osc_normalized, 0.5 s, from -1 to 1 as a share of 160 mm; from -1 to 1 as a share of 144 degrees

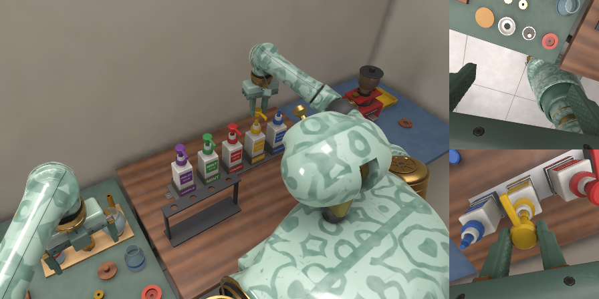R 603 -336 238, 0 1 -100, 30 95 1, 30. L 388 339 329, 0 0 -100, -1 -100 0, 110. Base. Camera -65 345 993, 55 -44 -71, -61 -79 2

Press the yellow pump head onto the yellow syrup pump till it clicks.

[0.002, 0.004, -0.088, 0.000, 0.000, 0.000, 0.64, 0.000, 0.000, 0.000, 0.000, 0.000, 0.000, -1.00, 0.000, 0.000, 0.000]
